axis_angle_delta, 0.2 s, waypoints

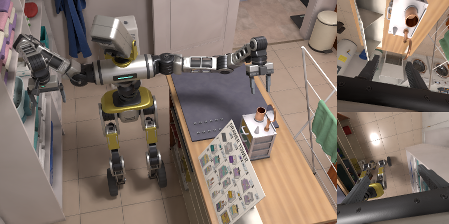R 322 -335 458, 0 0 -100, 0 -100 0, 110. L 398 587 416, 51 1 -86, -1 100 0, 60. Base. Camera 1494 -46 1547, -67 13 -73, 19 98 -1

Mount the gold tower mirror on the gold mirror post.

right position: 0.0 0.0 0.0
left position: -1.6 -1.8 0.0; rotation: -0.81 0.21 -0.55 0.4
base: 0.0 0.0 0.0
